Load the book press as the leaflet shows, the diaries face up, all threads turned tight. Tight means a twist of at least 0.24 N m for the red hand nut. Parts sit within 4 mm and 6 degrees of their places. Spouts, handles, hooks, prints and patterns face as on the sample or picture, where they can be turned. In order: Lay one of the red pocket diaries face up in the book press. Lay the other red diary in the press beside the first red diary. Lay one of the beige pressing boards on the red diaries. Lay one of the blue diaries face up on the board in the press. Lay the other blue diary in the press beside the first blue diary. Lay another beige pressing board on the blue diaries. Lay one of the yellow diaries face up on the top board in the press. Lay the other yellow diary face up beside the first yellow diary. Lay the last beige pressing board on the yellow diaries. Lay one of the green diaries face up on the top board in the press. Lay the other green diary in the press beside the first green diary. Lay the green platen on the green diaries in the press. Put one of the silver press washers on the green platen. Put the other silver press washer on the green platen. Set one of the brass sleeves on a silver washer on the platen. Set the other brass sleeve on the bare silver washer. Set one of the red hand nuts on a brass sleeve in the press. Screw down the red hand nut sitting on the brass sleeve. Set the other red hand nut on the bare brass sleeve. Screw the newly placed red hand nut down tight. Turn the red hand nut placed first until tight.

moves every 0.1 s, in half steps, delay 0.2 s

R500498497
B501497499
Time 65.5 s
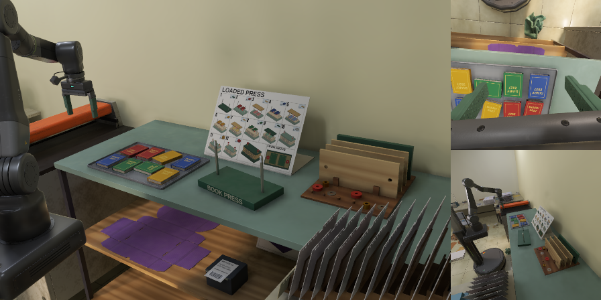C522 R362625653500600500410500544110e343526572

B503490497
B507480495
R506500497 B510470492
B513461489
B515453487
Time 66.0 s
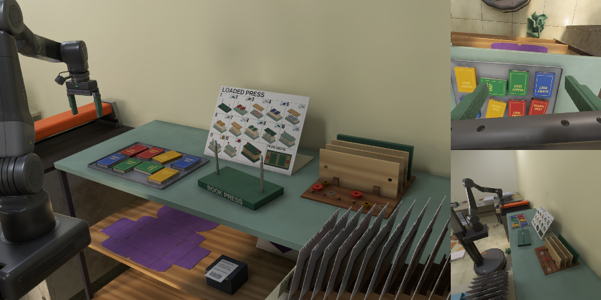C522 R369624652500600500411500545110e348526571

B517447485
B518443484
B519440483
B520438483
B520437483
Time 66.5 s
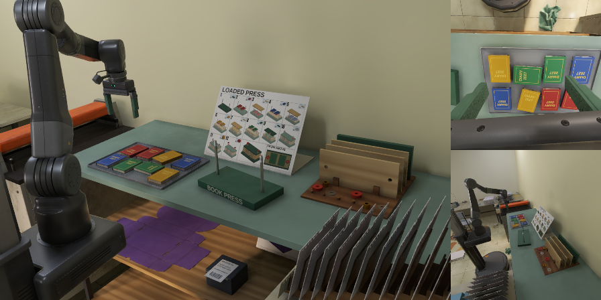C522 R406625645500600500414500550110e378526566

B520439483
B519442483
B517447485
B515453487
B512461489
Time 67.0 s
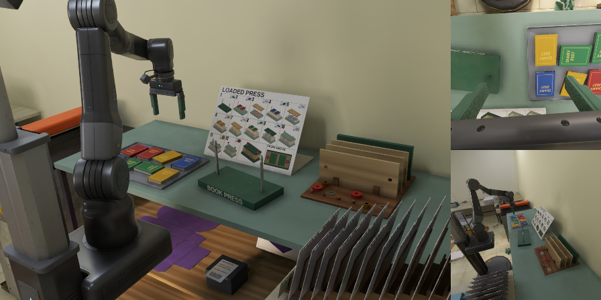C522 R448625634500600500417500556110e415526557

B510469491
B507478494
B504488497
hold
hold
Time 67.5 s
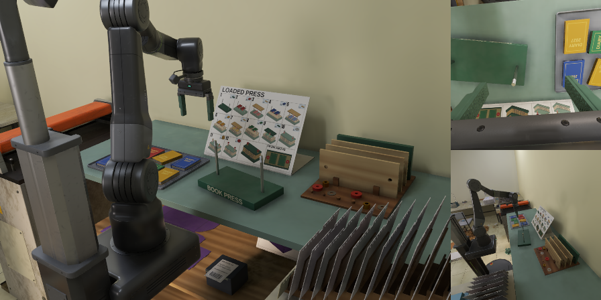C522 R471625627500600500419500559110e437526550

hold
hold
hold
E507500
E529502
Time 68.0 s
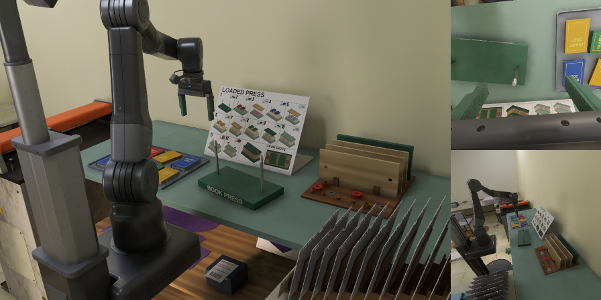C522 R470625627500600500419500559110e438526550

E560504
E586506
E596506
E584505
E554503
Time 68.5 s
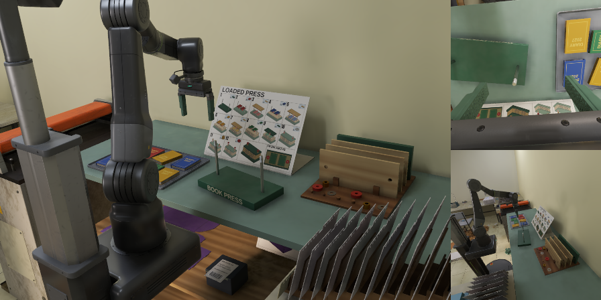C522 R470625627500600500419500559110e438526550

hold
hold
hold
hold
hold
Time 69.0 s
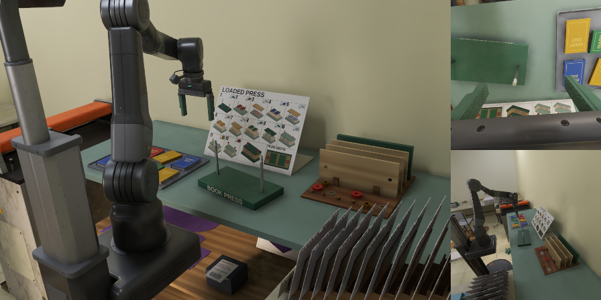C522 R470625627500600500419500559110e438526550

hold
R495502503500496500476
R490504507499490498500
R483510515499482498500
R474514521499474498500
R471516527498468496500
R466518531498464496500
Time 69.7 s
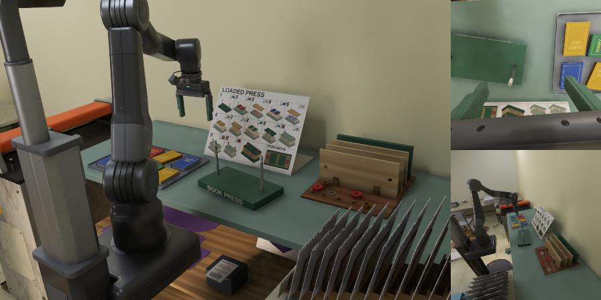C522 R467626630501600499413501550088e437527553

R464520532498464496500
R463520530498464496500
R463520530498462496500
R464520532498462496500
R466520531498464496500
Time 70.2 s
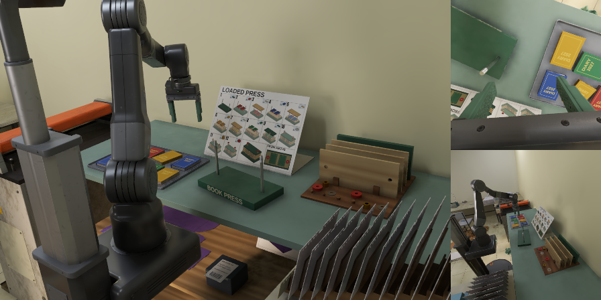C522 R458632639505600498402506518086e434530562

R466518531498464496500
R464518532498464496500
R463520530496464497500
R465520530496462497500
R466520531498462496500
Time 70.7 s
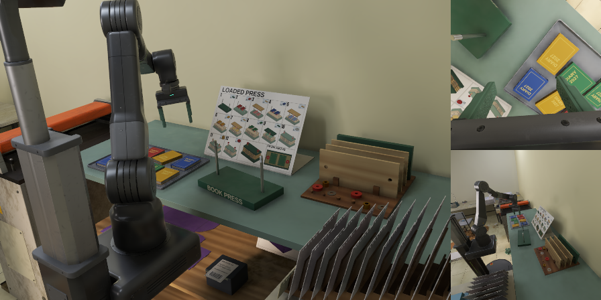C522 R448638648510600498402509482086e429534571

R466518531498464496500
R464518532499464498500
R466520531499464498500
R466518531498464496500
R466518531498464496500
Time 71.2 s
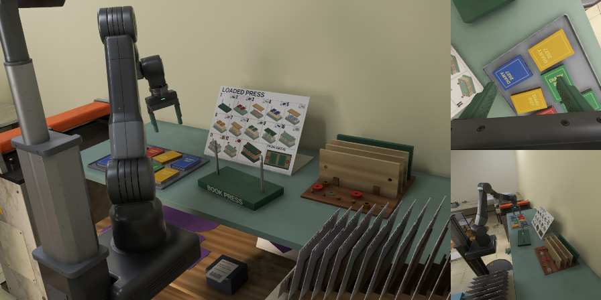C522 R439643657513599499413511452086e425538578

R464518532498462496500
R464520532498462496500
R463520530498464496500
R466518531498464496500
R466518531498464496500
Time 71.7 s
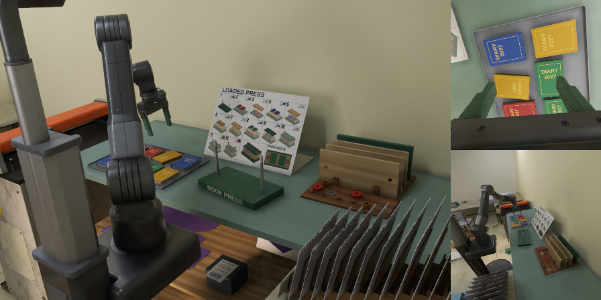C522 R429649666516599502436512424086e419544586

R464518532498464496500
R464518532498462496500
R464520532498462496500
R464520532498464496500
R464518532497464495500
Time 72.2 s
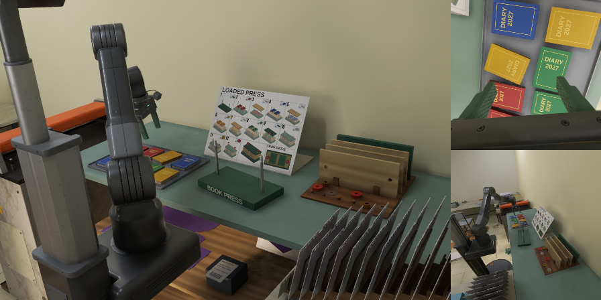C522 R418655677519598506471512405086e412552594

R464518532497464495500
R464518532498464496500
R464518532496464497500
R464520532496462497500
R464520532498462496500
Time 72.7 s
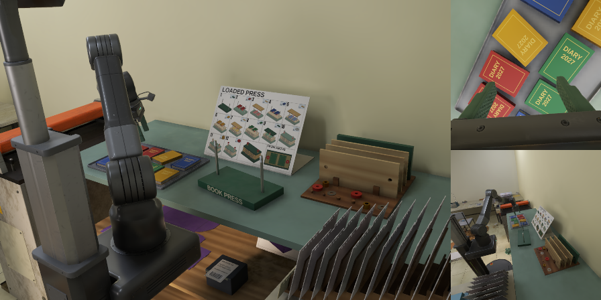C522 R409660686520597510502510400086e407559599

R463518530498464496500
R463518530498464496500
R464518532498464496500
R464518532498464496500
R464518532498464496500
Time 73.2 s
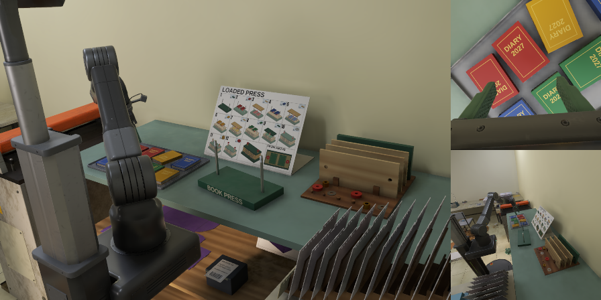C522 R399666695520597514537505407086e401569605

R464518532498464496500
R465518530498466496500
R470514525498470496500
R479510516499478498500
R486506509499486498500
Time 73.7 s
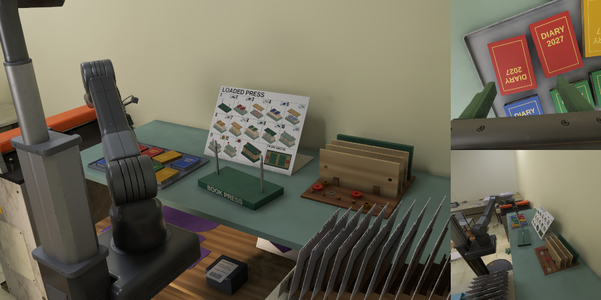C522 R388672706518597518569501427086e395582611

R495502503
hold
R501496497
hold
hold
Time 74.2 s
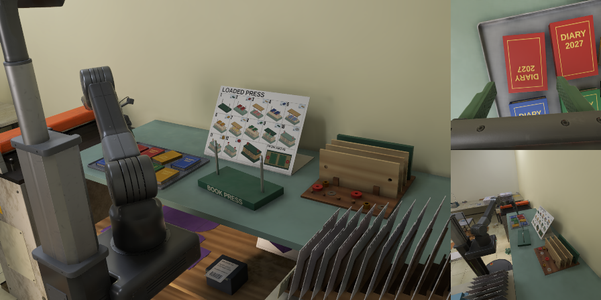C522 R385674708518597519575499434086e394585612

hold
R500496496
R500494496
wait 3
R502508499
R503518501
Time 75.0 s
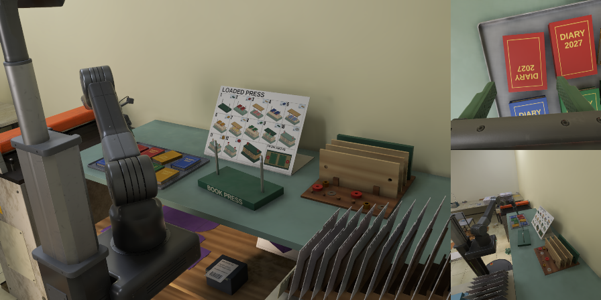C522 R385673708518597519575499433086e394584612

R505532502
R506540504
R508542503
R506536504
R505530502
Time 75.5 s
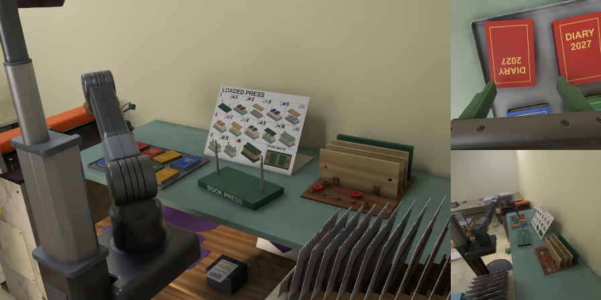C522 R386683709518597519575499433086e394590615

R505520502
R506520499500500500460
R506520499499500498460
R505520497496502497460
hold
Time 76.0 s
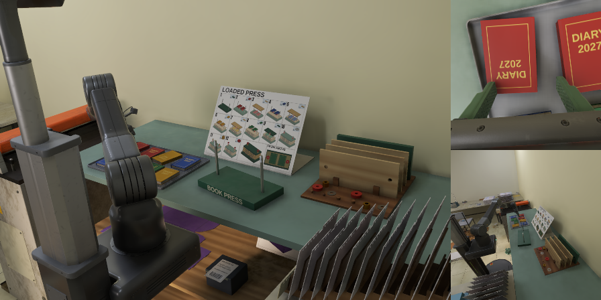C522 R387685710516597521575502434085e394591615

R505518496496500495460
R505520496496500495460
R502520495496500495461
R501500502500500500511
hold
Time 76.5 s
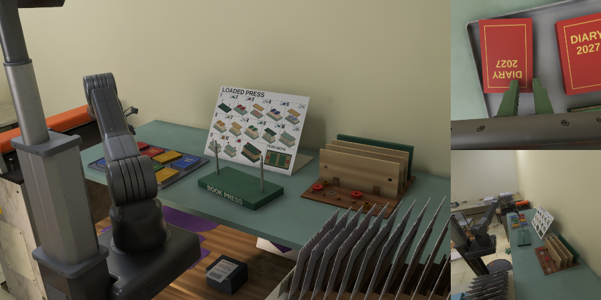C522 R387685710516596521575502434016e394591615

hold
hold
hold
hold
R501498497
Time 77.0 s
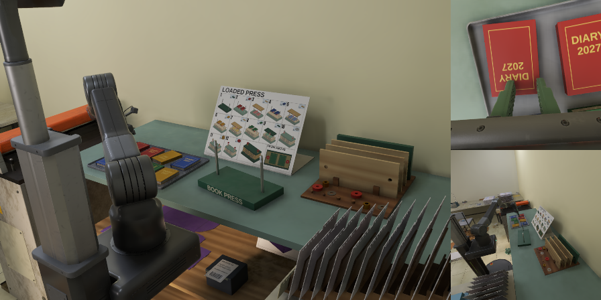C522 R387685711516596521575502434030e394591615

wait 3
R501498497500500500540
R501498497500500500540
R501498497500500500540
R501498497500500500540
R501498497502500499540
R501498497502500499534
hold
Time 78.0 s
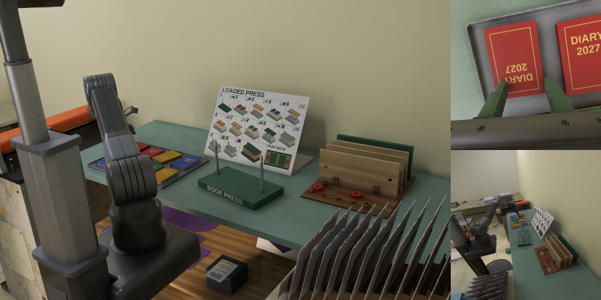C522 R387685711516597521575502434063e394591615

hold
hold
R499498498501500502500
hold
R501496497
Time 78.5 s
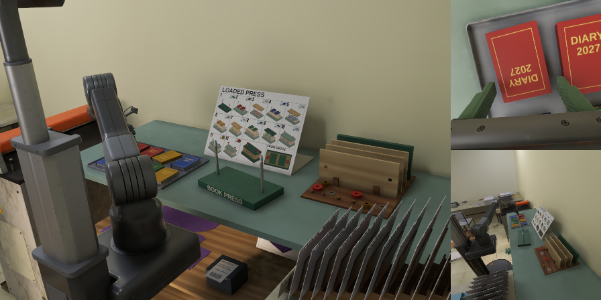C522 R387685711516596521575502434087e394591615

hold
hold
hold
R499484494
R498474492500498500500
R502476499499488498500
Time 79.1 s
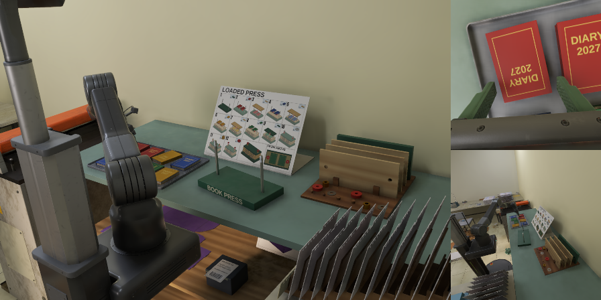C522 R387684711516596521575502434087e394590615

R505488506496480497504
R507496510497480499500
R508502507499486498500
R505502502499492498500
hold
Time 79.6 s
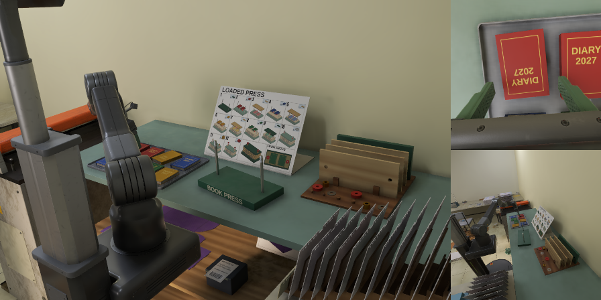C522 R388681712514597522583500445091e396590615

R499496498
hold
hold
hold
R501510502
R500524504
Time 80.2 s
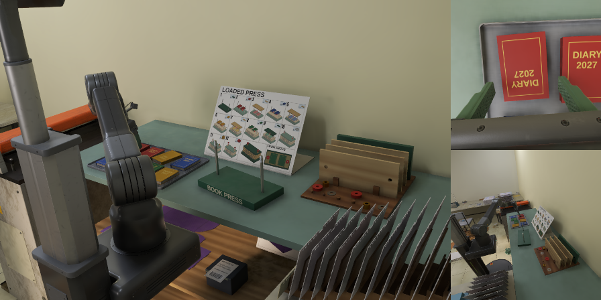C522 R388681713514597521584500446091e396590615

R503530505
R504526505
R503516501
hold
R501498497
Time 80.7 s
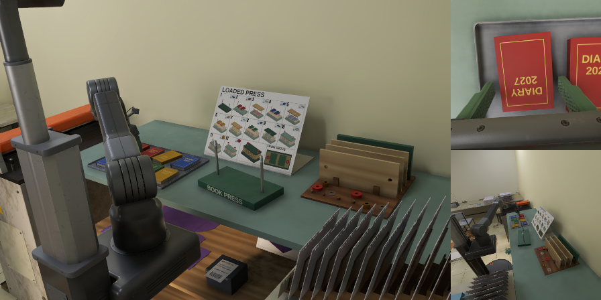C522 R388688714514597521584500446091e395595617

R501498497500500500460
R501498497500500500460
R501498497501500502460
hold
hold
R501498497500500500460
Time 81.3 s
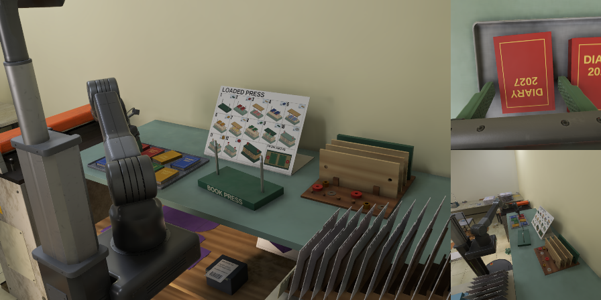C522 R389688714514597522584500446075e396596618

R501498497500500500490
R501498497500500500490
R501498497500500500490
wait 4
R500484496
R500468496
R508444489502506499500
R518432483500514500500
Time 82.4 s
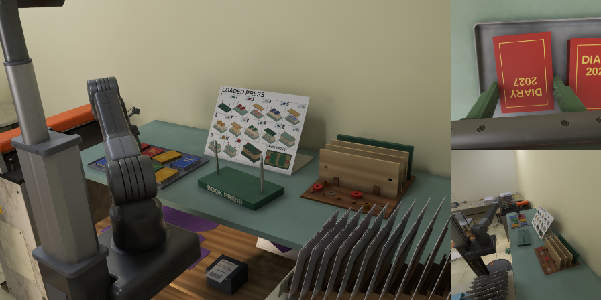C522 R389685714513597521584500446073e396594617

R533438471500524500500
R546454461500532500500
R550462457501536502500
R551466454499538503500
R549468455498538501500
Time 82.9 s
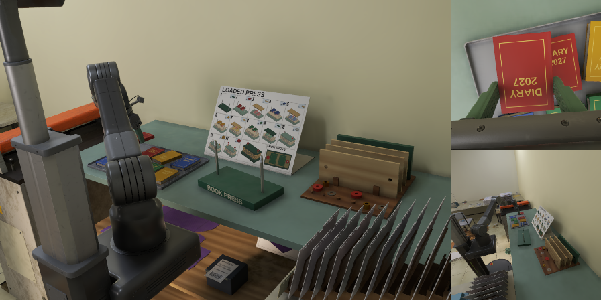C522 R397672708517597519571501430073e399582613

R549470455500538500500
R549470455500536500500
R549468455498536501500
R549468455498538501500
R549470455500538500500
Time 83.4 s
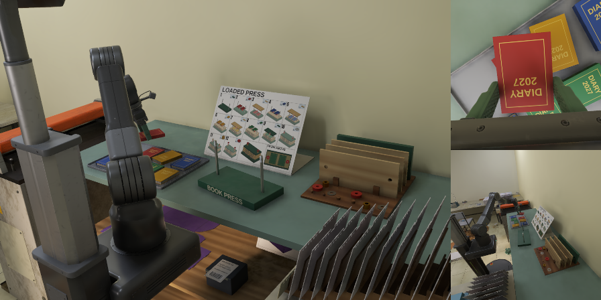C522 R412663694522597510538501408073e407566605

R549470455500536500500
R549472455500536500500
R549472455500536500500
R549472455498538501500
R549474455499538503500
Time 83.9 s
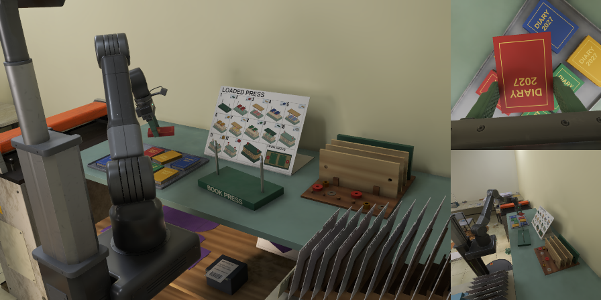C522 R426656683523597503503502400073e414556599

R548474456500536500500
R549474455500536500500
R549476453500536500500
R549476453498538501500
R548476456498538501500
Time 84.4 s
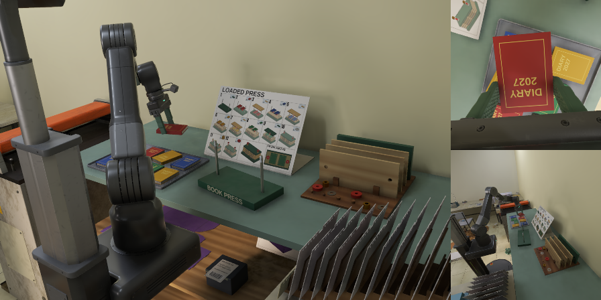C522 R438650672522597495471501404073e421550594

R548478456500536500500
R548478456500536500500
R547480454500536500500
R548482456498536501500
R548482456498538501500
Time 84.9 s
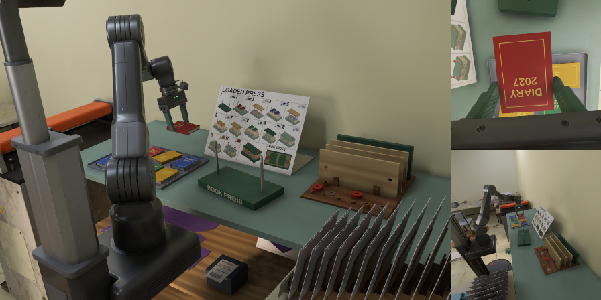C522 R452644659517598487437501423073e429543586

R548484456500538500500
R547484454499536498500
R548484456499536498500
R548486456498536501500
R548488456498536501500
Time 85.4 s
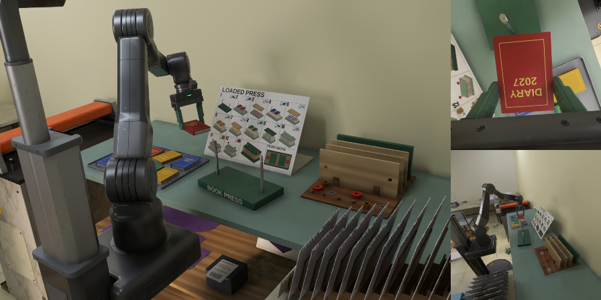C522 R465640647512597481414500450073e437539580

R548488456500538500500
R548490456500538500500
R548490456498536501500
R546492456498536501500
R546496456499536498500
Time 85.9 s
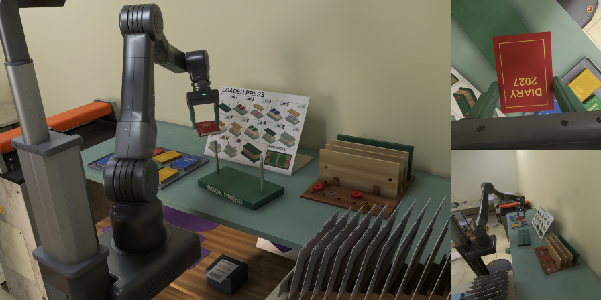C522 R479638635503597477401499483073e444536574

R548496456499536498500
R548498456498538501500
R546500456498538501500
R547502458499536498500
R546502456499536498500
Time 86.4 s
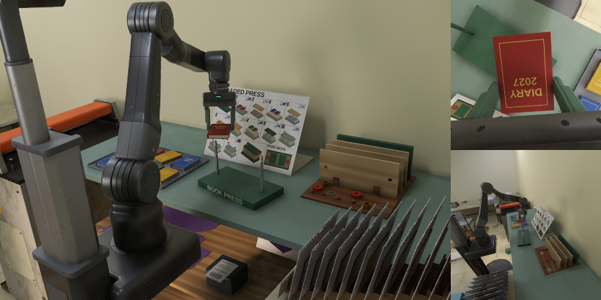C522 R491637625495597477401499516073e449535570

R546506456498536501500
R547508458498536501500
R547512458497538499500
R545514459497536499500
R541514461499532498500
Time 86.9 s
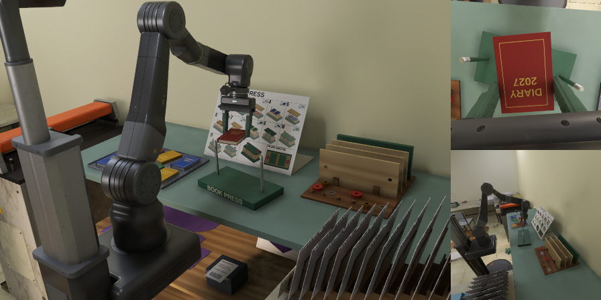C522 R504639614487597479413499549073e457535567

R537512465500528500500
R527510474500522500500
R517508485499514498500
R506502493499506498500
R501498497500502500500
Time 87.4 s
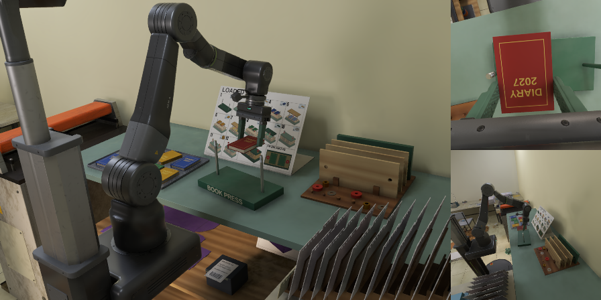C522 R514643605482597482429500571073e464536565

R499498498
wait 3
R497498499
R496500502
hold
hold
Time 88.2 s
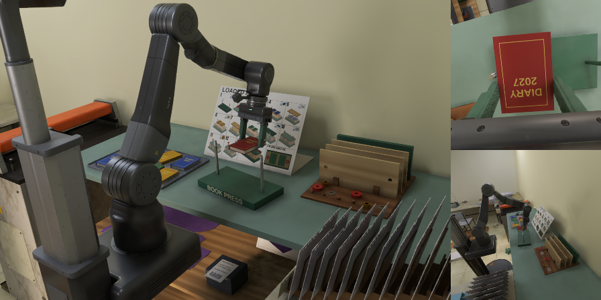C522 R514644605482597482430500572073e465536565

hold
R499510498
R499526498
R497550499
R498570501
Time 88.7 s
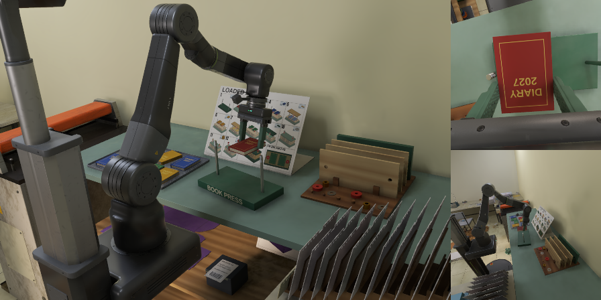C522 R514647605482597482430500572073e466537566

R498588501
R500594500
R497586499500498500500
R497570499
R499550498
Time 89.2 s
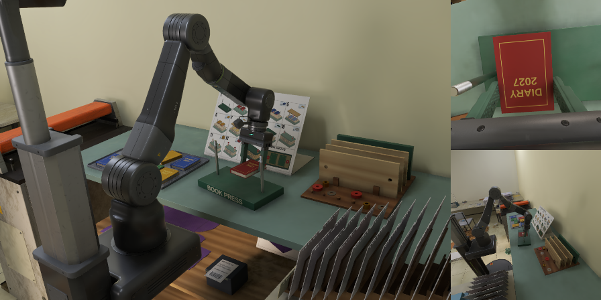C522 R514670605482597482430500571073e474547576

R499536498
R499528498
R497524499500500500510
hold
R499502498
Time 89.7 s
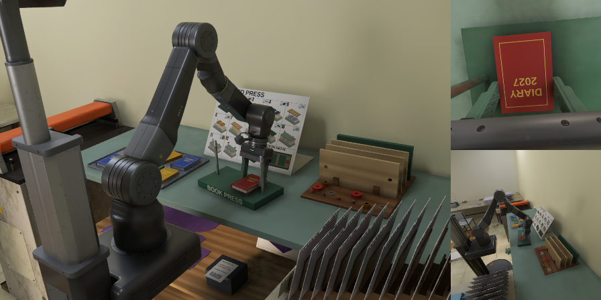C522 R514681606482597482430500571073e478552581

R499498498
hold
hold
R504486503
R508472507
R513452514
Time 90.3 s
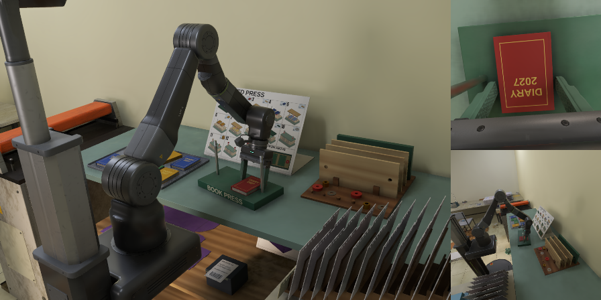C522 R514680606482597482430500571083e477552581

R513436523
R495434540501500497500
R472442557503498496504
R447468567503496496500
R431494570504496498500
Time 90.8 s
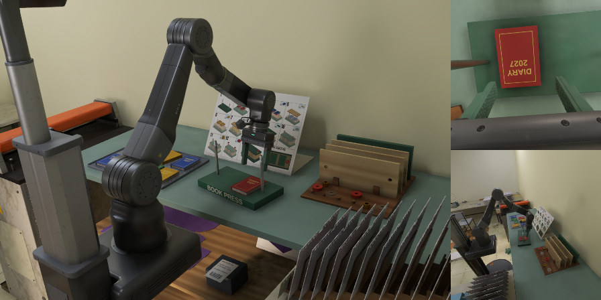C522 R514665615484597482429501571083e471547579

R423506571505496497500
R422508570505496497500
R421506568505498497500
R421506568505498496500
R422506570505496496500
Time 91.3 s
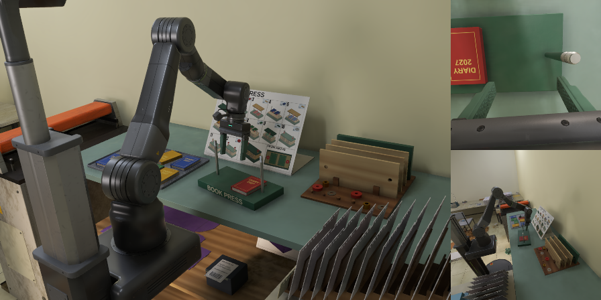C522 R494666635487598486427500568087e460548586

R422508570505496497500
R424508569505496497500
R424506569505496497500
R422506570505496497500
R422506570505498497500
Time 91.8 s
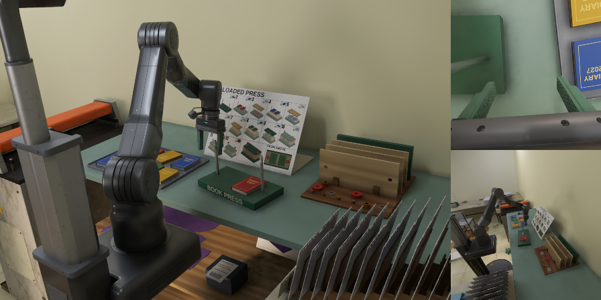C522 R474668653491599489425501566087e450551593

R423506567505498497500
R425506566505496497500
R424506569505496497500
R424506569505496497500
R424504569505496497500
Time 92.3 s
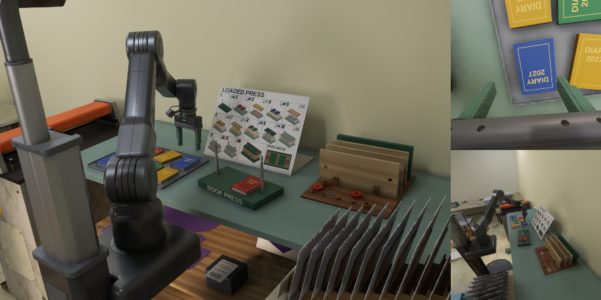C522 R451670675495600493423500563087e435560604

R424504569505496497500
R424506569505496497500
R424506569505496497500
R423506567505498497500
R427508565505498497500
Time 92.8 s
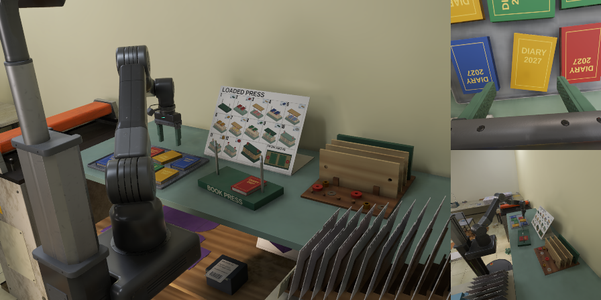C522 R431672693497600496420500561087e425570611

R438520556505496497500
R452532543
R473534524502498499500
R493530508502500499500
R497516499
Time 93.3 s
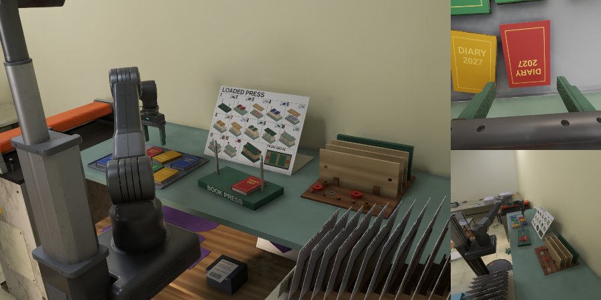C522 R414678708500600499419500559087e414588620

hold
hold
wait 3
R503496496
hold
R503496496
